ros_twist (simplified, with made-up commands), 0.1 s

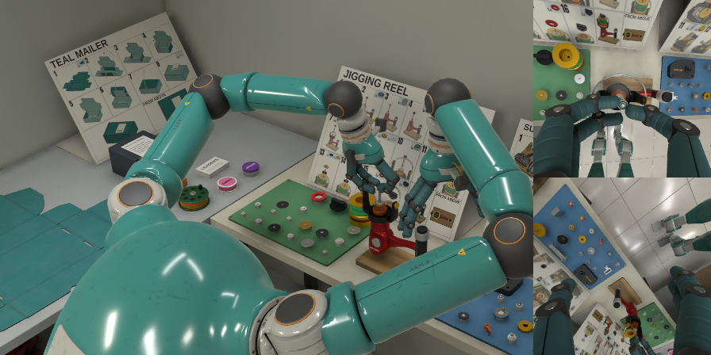R 482 -156 254, 1 0 -100, -90 43 0, 126, tips 0 -75 146, 12 74 147, -12 74 147. L 558 82 174, 28 -10 -95, 11 -98 14, 4, tips 0 12 130, 12 -11 131, -12 -6 129. Base. Camera -537 -1011 1153, 51 69 -52, 77 -63 -8

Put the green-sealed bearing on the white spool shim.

right_twist: {linear: {x: 0.000, y: 0.000, z: 0.000}, angular: {x: 0.00, y: 0.00, z: 0.00}}
right_gripper: {position: 0.126}
right_thumb: {thumb_x: 0.000, thumb_y: 0.000, thumb_z: 0.000}
right_index: {index_x: 0.000, index_y: 0.000, index_z: 0.000}
right_middle: {middle_x: 0.000, middle_y: 0.000, middle_z: 0.000}
left_twist: {linear: {x: 0.002, y: -0.001, z: -0.039}, angular: {x: 0.00, y: 0.00, z: 0.00}}
left_gripper: {position: 0.000}
left_thumb: {thumb_x: 0.000, thumb_y: 0.000, thumb_z: 0.000}
left_index: {index_x: 0.000, index_y: 0.000, index_z: 0.000}
left_middle: {middle_x: 0.000, middle_y: 0.000, middle_z: 0.000}
cmd_vel: {linear: {x: 0.000, y: 0.000}, angular: {z: 0.00}}
